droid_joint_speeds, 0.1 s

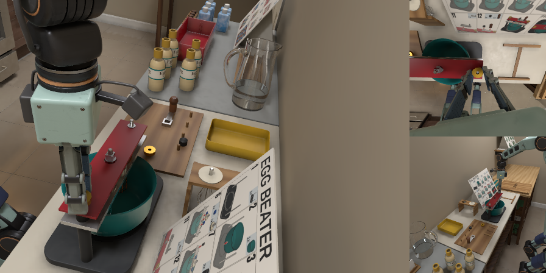R joints -13 27 -38 99 18 61 134, 498 -131 1004, 0 0 -100, 28 -96 0, 29. Torso joints 342. Base. Camera 672 -449 1380, -3 81 -59, 98 15 15

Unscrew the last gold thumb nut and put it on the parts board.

[0.34, -0.08, 0.45, -0.01, -0.23, -0.04, -1.92, 0.99, 0.000, 0.000, 0.000, 0.00]
